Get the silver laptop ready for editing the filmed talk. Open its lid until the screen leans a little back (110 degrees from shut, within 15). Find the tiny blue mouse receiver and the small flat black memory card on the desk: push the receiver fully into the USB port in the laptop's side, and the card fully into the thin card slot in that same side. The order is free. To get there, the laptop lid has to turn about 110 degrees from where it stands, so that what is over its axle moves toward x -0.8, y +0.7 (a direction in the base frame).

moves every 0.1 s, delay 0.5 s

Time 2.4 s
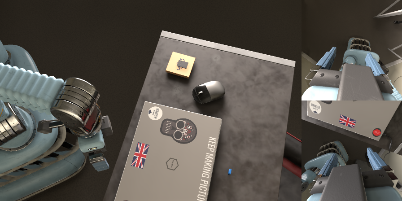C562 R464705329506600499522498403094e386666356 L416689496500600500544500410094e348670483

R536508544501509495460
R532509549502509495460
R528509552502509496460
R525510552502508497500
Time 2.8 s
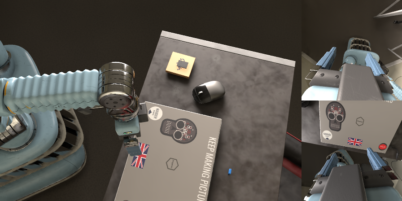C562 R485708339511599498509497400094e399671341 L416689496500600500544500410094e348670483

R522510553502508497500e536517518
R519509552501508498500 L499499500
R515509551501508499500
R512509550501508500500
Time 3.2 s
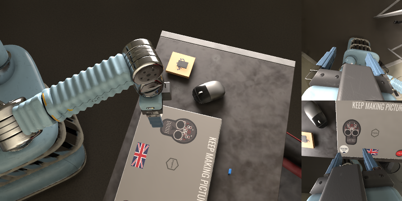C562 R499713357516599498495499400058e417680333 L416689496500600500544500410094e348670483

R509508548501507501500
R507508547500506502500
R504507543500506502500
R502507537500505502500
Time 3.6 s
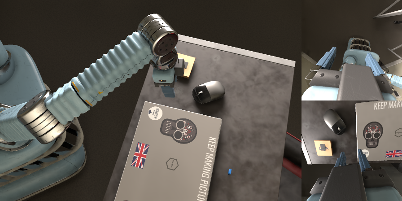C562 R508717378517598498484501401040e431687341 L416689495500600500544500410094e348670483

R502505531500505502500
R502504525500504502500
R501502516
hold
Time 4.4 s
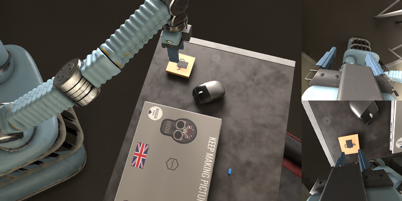C562 R513724410511599496468500405040e446697369 L416689496500600500544500410094e348670483

hold
R498497499
hold
R499497499
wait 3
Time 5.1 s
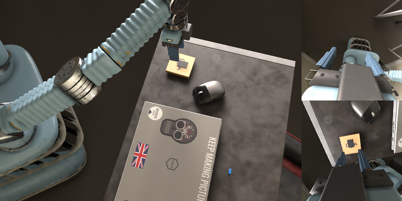C562 R513724410511599496468500405040e446698371 L416689496500600500544500410094e348670483

R499507500501500503495
R499516501502501506500
R499522501503501508493
R498521501503501508495
R499517500e508512496
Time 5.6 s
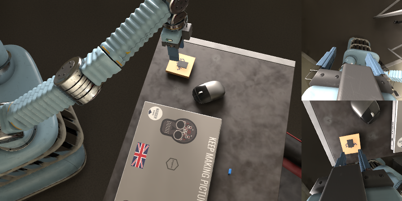C562 R513723410511599496468500405040e446698371 L416689496500600500544500410094e348670483

R499514500
R499509500
R499506500
R499503500
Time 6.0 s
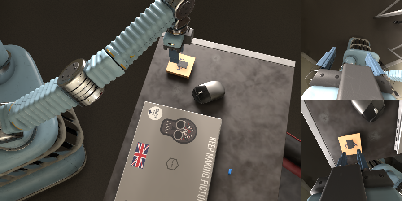C562 R513729411505600498467500406032e448701371 L416689496500600500544500410094e348670483

R499502500
hold
hold
hold
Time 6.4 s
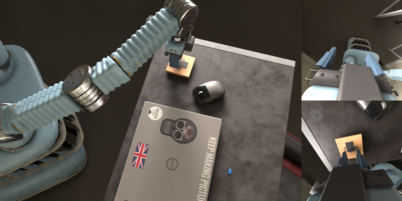C562 R513736411500600500466500406030e450704368 L416689496500600500544500410094e348670483

R499499500500500500493
hold
R499499500500500500493
hold
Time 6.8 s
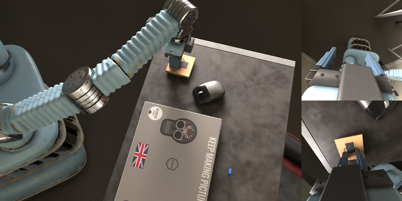C562 R513737411500600500467500406030e450704367 L416689496500600500544500410094e348670483

hold
hold
R499498499
R499496499
R499493499
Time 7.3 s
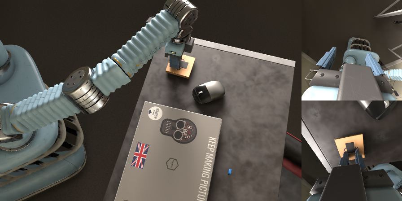C562 R513737411500600500467500406023e450704367 L416689496500600500544500410094e348670483

R499491500
R499492500
hold
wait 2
R499497497500504500500
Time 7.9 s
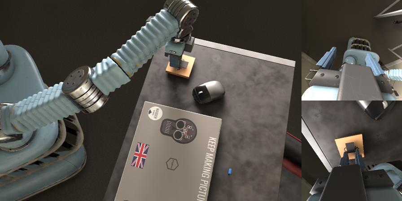C562 R513736411500600500467500406023e450703368 L416689496500600500544500410094e348670483

R500497495500508500500
R500496493500511500500
R501496492500513500500
R501495490500516500500
R501495489500518500500
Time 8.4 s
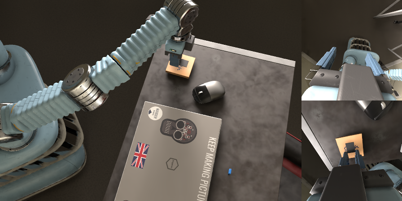C562 R513735411500600500467500406023e450703369 L416689496500600500544500410094e348670483

R501495488500519500500
R501495487500520500500
R501495487500520500500
R501495487500520500500
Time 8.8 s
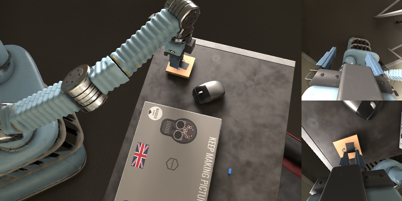C562 R513734408500600500454500411023e450703368 L416689496500600500544500410094e348670483

R501496487499520500500
R501497487499520500500
R501498487500521500500
R501498487500521500500e501502492
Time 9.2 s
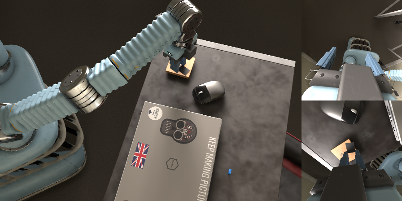C562 R514732404500600500432500427023e449702366 L416689496500600500544500410094e348670483

R501499488500520500500
R501501488500520500500
R501501487500520500500
R501501487500520500500
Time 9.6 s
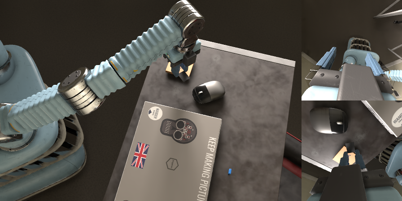C562 R515731398500600499414499449023e448701365 L416689496500600500544500410094e348670483

R501501488500520500500
R501501489500519500500
R501500489499517500500
R501500490499515500500
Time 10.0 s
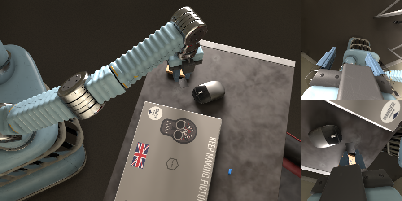C562 R516732393499600499403499476023e448701361 L416689496500600500544500410094e348670483

R500500492500512500500
R500500494500510499500
R499499497500506499500
R499499499
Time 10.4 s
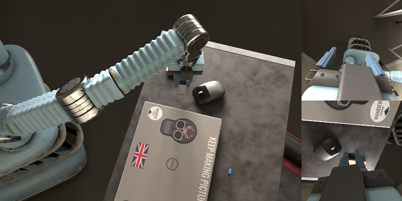C562 R516733389499600500400499503023e448700359 L416689496500600500544500410094e348670483

hold
hold
R495503497
R492507495500501500500
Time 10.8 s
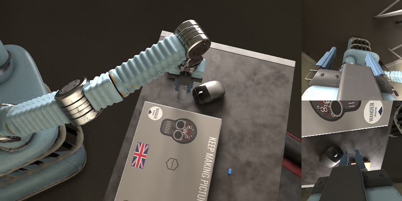C562 R517733385499600499402499522023e447700357 L416689495500600500544500410094e348670483

R490508493
R490507493
R492504493e497498488
R495501494
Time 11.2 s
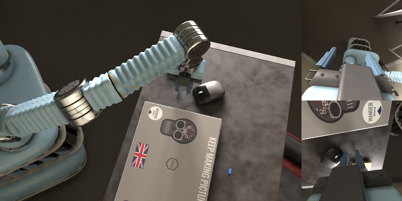C562 R517734385499600499403499524023e447699356 L416689496500600500544500410094e348670483

R497500494
R497499495
R497498496
R498498497
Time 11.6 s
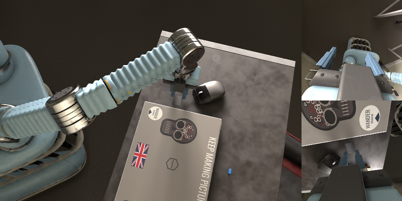C562 R514738382499600499403499525023e444696350 L416689496500600500544500410094e348670483

R499498497
R499499497
R498498497
R498498497
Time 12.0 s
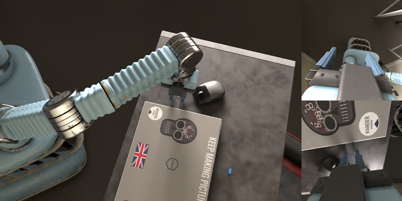C562 R513738380499600499403499525023e442696347 L416689495500600500544500410094e348670483

hold
hold
hold
hold
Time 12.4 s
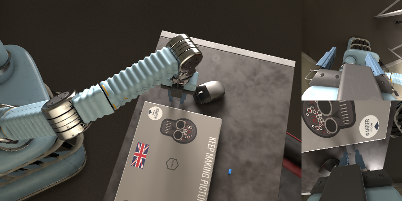C562 R512738379499600499403499525023e442696346 L416689496500600500544500410094e348670483

hold
R499498501
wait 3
R498498497
R497498495
R497498493
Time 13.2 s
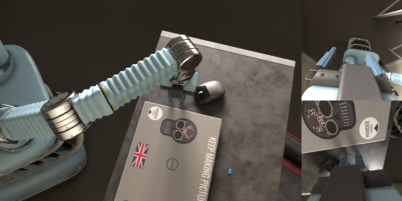C562 R512738378499600499403499525023e441695346 L416689495500600500544500410094e348670483

R497498492
R497498492
R497498493
R497498494
R497498494
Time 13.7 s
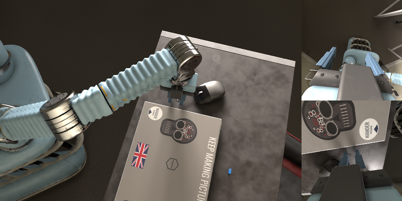C562 R512738377499600499403499525023e441695345 L416689496500600500544500410094e348670483

hold
R498498497
hold
hold
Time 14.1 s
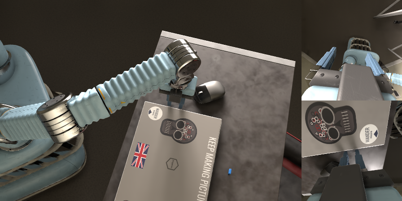C562 R511738375499600500403499524023e439694343 L416689496500600500544500410094e348670483

R499498499
R499498500499500501514
R499498500499500501509
hold
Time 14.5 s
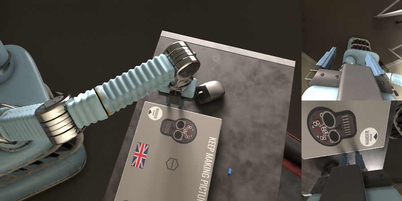C562 R511738373499600500403499524023e439694342 L416689496500600500544500410094e348670483

hold
hold
R500494502
R500489503
R501485502501502498500
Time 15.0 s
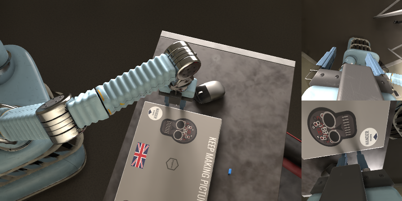C562 R511738373498600499403499524032e439694343 L416689495500600500544500410094e348670483

R503484499502505497500
R506485493503509495500
R508488489503512494500
R510490484504515492500
R511491482505516491500
